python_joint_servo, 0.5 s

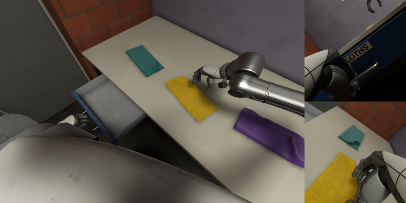R joints 60 50 -72 120 51 -53 34, 581 -47 932, 1 1 -100, 58 81 1, 54, tips 13 16 134, 25 86 136, 7 86 136, -11 86 131. L joints -44 34 9 87 -36 46 57, 244 494 718, 49 -21 -85, -78 34 -53, 0, tips 19 -50 131, 21 -59 135, 6 -55 133, -11 -58 132. Torso joints 747. Base. Head 22 58. Camera 117 27 1431, 49 20 -85, 37 -93 0
right.servo_j([1.048, 0.877, -1.250, 2.102, 0.894, -0.930, 0.596])
right.gripper.move(0.054)
right.move_thumb(0.013, 0.016, 0.134)
right.move_index(0.025, 0.086, 0.136)
right.move_middle(0.007, 0.086, 0.136)
right.move_ring(-0.011, 0.086, 0.131)
left.servo_j([-0.770, 0.592, 0.150, 1.518, -0.633, 0.810, 0.993])
left.gripper.move(0.000)
left.move_thumb(0.019, -0.050, 0.131)
left.move_index(0.021, -0.059, 0.135)
left.move_middle(0.006, -0.055, 0.133)
left.move_ring(-0.011, -0.058, 0.132)
torso.move(0.747)
base.move(0.000, 0.000, 0.000)
head.move(0.384, 1.011)

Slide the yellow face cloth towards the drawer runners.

right.gripper.move(0.053)
right.move_index(0.025, 0.085, 0.136)
right.move_middle(0.007, 0.085, 0.136)
left.servo_j([-0.801, 0.586, 0.176, 1.495, -0.619, 0.860, 0.973])
left.move_thumb(0.019, -0.074, 0.118)
left.move_index(0.021, -0.041, 0.127)
left.move_middle(0.005, -0.052, 0.131)
left.move_ring(-0.011, -0.054, 0.130)
